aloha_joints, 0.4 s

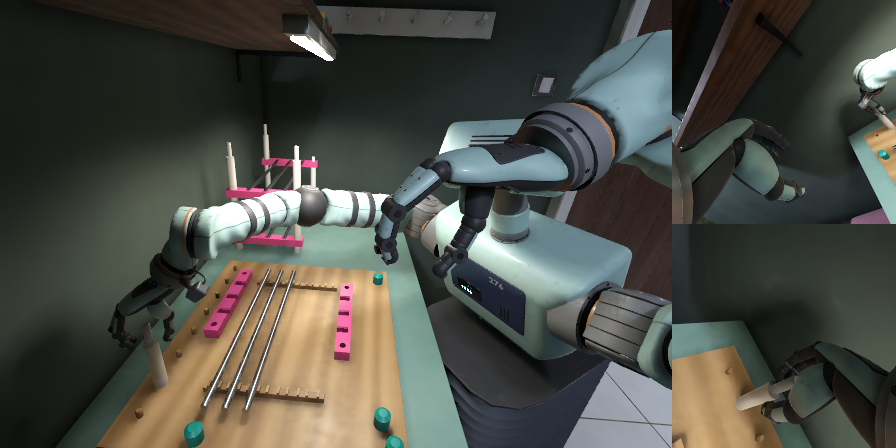R joints 116 41 -72 53 92 -88 76, 785 -136 113, 0 0 -100, 99 -17 0, 40, tips 12 13 104, 18 66 105, 3 66 105. L joints 143 83 -63 111 115 -101 86, 538 171 385, 41 -8 -91, -89 16 -42, 43, tips 9 -11 104, 18 -67 106, 4 -67 105. Torso joints 73. Base. Camera 698 337 512, -42 -80 -42, -89 45 4
[2.491, 1.443, -1.092, 1.939, 2.000, -1.758, 1.495, 0.54, 0.009, -0.011, 0.104, 0.018, -0.067, 0.106, 0.004, -0.067, 0.105, 2.033, 0.718, -1.249, 0.932, 1.612, -1.545, 1.326, 0.49, 0.012, 0.013, 0.104, 0.018, 0.066, 0.105, 0.003, 0.066, 0.105, 0.073, 0.000, 0.000, 0.000]

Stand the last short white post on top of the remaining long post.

[2.493, 1.442, -1.092, 1.939, 2.001, -1.760, 1.496, 0.54, 0.009, -0.011, 0.104, 0.018, -0.066, 0.106, 0.003, -0.066, 0.106, 2.015, 0.728, -1.289, 0.962, 1.602, -1.498, 1.342, 0.49, 0.012, 0.013, 0.104, 0.018, 0.066, 0.105, 0.003, 0.065, 0.105, 0.072, 0.000, 0.000, 0.000]
